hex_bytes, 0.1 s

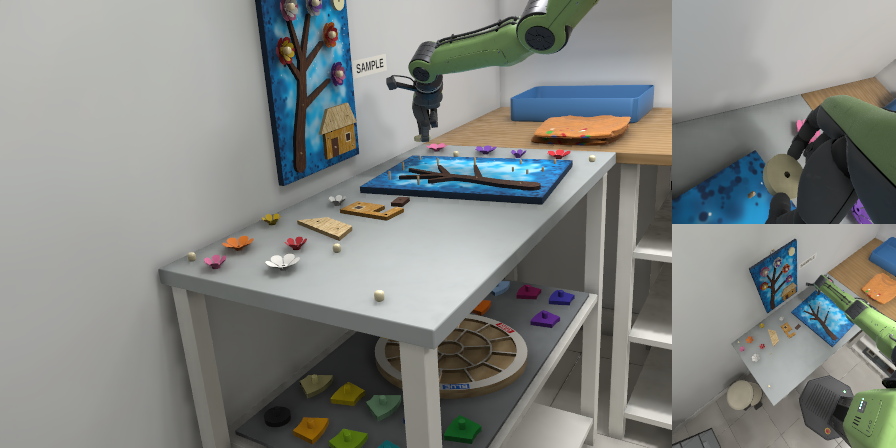R 179 321 1513, 2 100 2, 7 -3 100, 22, tips 16 22 107, 17 72 108, 6 45 63, -10 43 55. Base. Camera 379, -3 32 95, 100 10 0

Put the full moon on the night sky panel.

801807814813810811ED3800800800800800800800800800800800800800800800
